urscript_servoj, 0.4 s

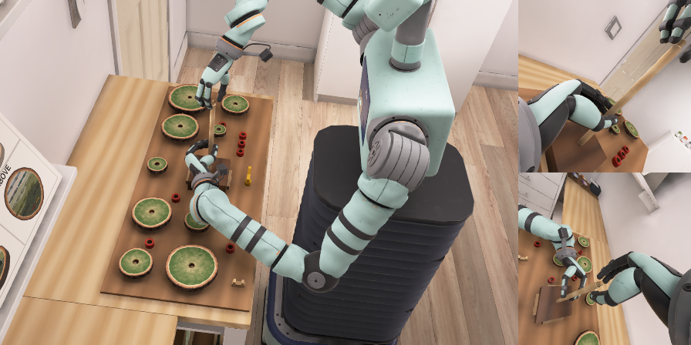R joints 112 50 -84 111 -111 60 -154, 455 27 277, 0 0 -100, 64 77 0, 24, tips 13 20 105, 20 55 106, 5 57 105. L joints 22 22 -16 97 116 -60 36, 458 33 136, -34 -94 -6, -94 34 1, 12, tips 14 -25 105, 18 -49 105, 4 -50 104. Torso joints 243. Base. Camera 347 1019 1083, -2 -69 -72, -99 -8 10
servoj([1.9563, 0.8668, -1.4705, 1.9332, -1.9421, 1.0519, -2.6839]) # right
rq_move(180) # right
set_thumb([0.013, 0.020, 0.105]) # right
set_index([0.020, 0.055, 0.106]) # right
set_middle([0.005, 0.057, 0.105]) # right
servoj([0.3870, 0.3921, -0.2779, 1.7011, 2.0296, -1.0404, 0.6196]) # left
rq_move(218) # left
set_thumb([0.014, -0.025, 0.105]) # left
set_index([0.018, -0.049, 0.105]) # left
set_middle([0.004, -0.050, 0.104]) # left
set_torso([0.243])
set_base([0.000, 0.000, 0.0000])

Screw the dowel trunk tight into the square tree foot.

servoj([1.9361, 0.8587, -1.4857, 1.9454, -1.9839, 1.0362, -2.6426]) # right
rq_move(224) # right
set_thumb([0.013, 0.026, 0.105]) # right
set_index([0.020, 0.046, 0.106]) # right
set_middle([0.005, 0.049, 0.105]) # right
servoj([0.3964, 0.4259, -0.2622, 1.6980, 2.0583, -1.0597, 0.6308]) # left
rq_move(108) # left
set_thumb([0.013, -0.006, 0.105]) # left
set_index([0.018, -0.071, 0.105]) # left
set_middle([0.004, -0.071, 0.106]) # left
